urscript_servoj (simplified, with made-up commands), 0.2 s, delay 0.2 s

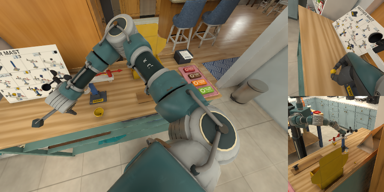R joints 101 15 -120 102 51 -55 92, 548 84 61, 1 1 -100, 97 26 1, 4, tips 15 32 125, 16 58 126, 7 44 66, -10 41 59, -22 41 53. Torso joints 722. Base. Head -44 56. Camera 107 -50 561, 40 -39 -83, -69 -73 0
servoj([1.7602, 0.2594, -2.0888, 1.7771, 0.8969, -0.9576, 1.6078])
rq_move(245)
set_thumb([0.015, 0.032, 0.125])
set_index([0.016, 0.058, 0.126])
set_middle([0.007, 0.044, 0.066])
set_ring([-0.010, 0.041, 0.059])
set_little([-0.022, 0.041, 0.053])
set_torso([0.722])
set_base([0.000, 0.000, 0.0000])
set_head([-0.7593, 0.9749])

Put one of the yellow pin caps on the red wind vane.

servoj([1.9599, 0.4194, -2.0379, 1.9184, 1.1142, -0.9864, 1.4606])
rq_move(255)
set_thumb([0.016, 0.040, 0.123])
set_index([0.017, 0.051, 0.124])
set_ring([-0.010, 0.041, 0.060])
set_little([-0.021, 0.040, 0.053])
set_base([0.000, 0.000, -0.0002])
set_head([-0.7575, 0.9746])
